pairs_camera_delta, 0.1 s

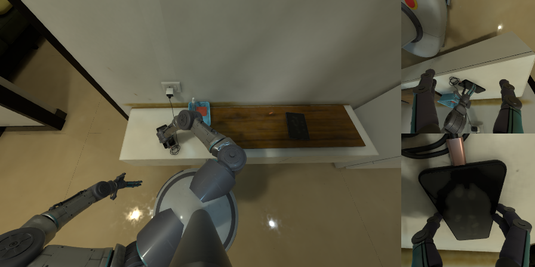R -223 33 882, -16 11 98, -89 40 -19, 69, tips 0 -41 97, 8 41 95, -8 37 96. L -334 220 650, 22 5 97, -89 -39 22, 83, tips 0 50 96, 8 -50 97, -8 -49 97. Camera 831, 0 -41 -91

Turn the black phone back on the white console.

R: position x=-5 y=-2 z=+3 rotation rx=+0.0 ry=+4.4 rz=+8.4 grip=-15 thumb thumb_x=+0 thumb_y=+22 thumb_z=+0 index index_x=+0 index_y=-24 index_z=+0 middle middle_x=+0 middle_y=-15 middle_z=+1 | L: position x=+0 y=+0 z=+0 index index_x=+0 index_y=+1 index_z=+1 middle middle_x=+0 middle_y=-1 middle_z=+0
